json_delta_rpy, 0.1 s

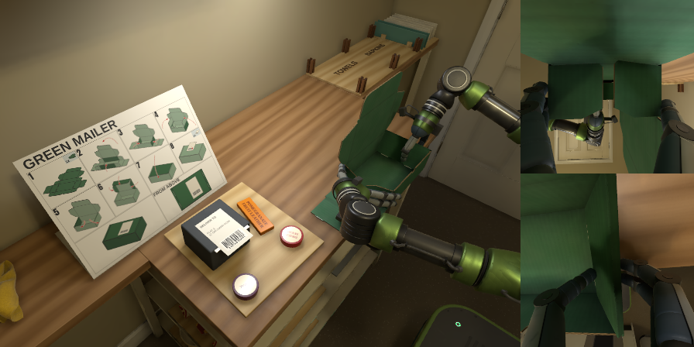R 539 -108 38, 11 7 -99, -1 -100 -7, 31, tips 0 -23 144, 12 24 145, -12 24 145. L 561 102 52, 4 -92 -39, 100 1 10, 126, tips 0 84 141, 12 -86 141, -12 -86 141. Base. Camera 317 808 720, 49 -54 -68, -74 -68 1

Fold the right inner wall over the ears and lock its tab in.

{"right": {"position": {"x": 0.2, "y": -2.0, "z": 0.0}, "rotation": {"roll": 2.8, "pitch": -0.1, "yaw": 0.2}, "grip": 0.10, "thumb": {"thumb_x": 0.0, "thumb_y": 1.2, "thumb_z": -0.4}, "middle": {"middle_x": 0.0, "middle_y": -1.0, "middle_z": 0.1}}}
